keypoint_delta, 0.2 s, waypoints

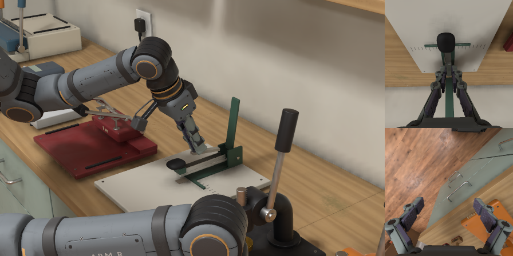R 10 621 582, 0 100 0, 19 0 98, 106. L -13 595 1213, 34 91 23, -55 0 83, 11. Camera 685, -1 42 91, 100 3 0

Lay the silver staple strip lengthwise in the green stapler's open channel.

R500500500501500500501500500 L499512497503499497498499505
